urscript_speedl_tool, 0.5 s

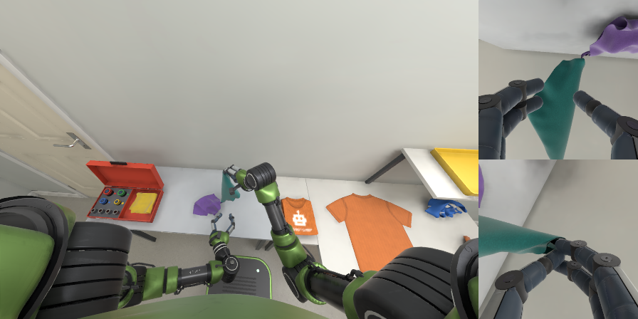R -49 616 381, -64 45 62, -34 -89 30, 0, tips 0 -1 145, 12 5 148, -12 -1 145. L -71 836 246, 17 31 94, -98 0 18, 34, tips 0 26 145, 12 -25 147, -12 -25 147. Base. Camera 951, 0 81 59, 100 0 0

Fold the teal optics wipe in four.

speedl(in_tool([0.004, 0.001, -0.003, 0.00, 0.00, 0.00]), a=5) # right
rq_move(255) # right
set_thumb([0.000, 0.000, 0.000]) # right
set_index([0.000, 0.000, 0.000]) # right
set_middle([0.000, 0.000, 0.000]) # right
speedl(in_tool([0.000, 0.000, -0.003, 0.00, 0.00, 0.00]), a=5) # left
rq_move(186) # left
set_thumb([0.000, 0.000, 0.000]) # left
set_index([0.000, 0.000, 0.000]) # left
set_middle([0.000, 0.000, 0.000]) # left
set_base([-0.131, 0.001, -0.003])
